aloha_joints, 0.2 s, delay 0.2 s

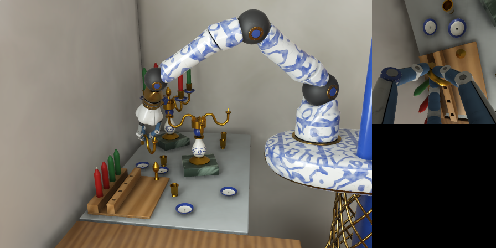R joints -38 47 -31 84 -5 42 -110, 651 81 984, 32 -34 -88, -58 66 -47, 4, tips 0 -18 146, 4 3 146, -6 4 146. Torso joints 587. Base. Camera 258 1178 1395, 21 -93 -30, -98 -21 -3
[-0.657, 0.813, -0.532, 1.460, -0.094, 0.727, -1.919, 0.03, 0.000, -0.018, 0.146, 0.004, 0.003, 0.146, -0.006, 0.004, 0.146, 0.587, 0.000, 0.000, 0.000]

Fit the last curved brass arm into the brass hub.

[-0.620, 0.913, -0.639, 1.167, 0.028, 1.215, -1.494, 0.00, 0.000, -0.013, 0.144, -0.002, -0.001, 0.142, 0.001, -0.001, 0.141, 0.587, 0.000, 0.000, 0.000]
